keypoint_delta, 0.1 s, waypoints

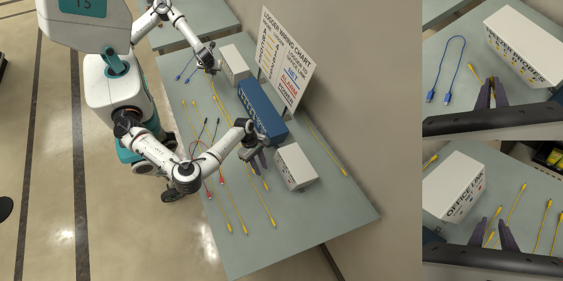R 167 895 324, 34 87 -37, -74 0 -67, 33. L -45 891 943, 11 87 49, 97 0 -22, 11. Base. Camera 973, -6 88 47, 100 7 0

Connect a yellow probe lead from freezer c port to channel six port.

R509520486492500482482500494 L500500500490500503511500497 B500500500
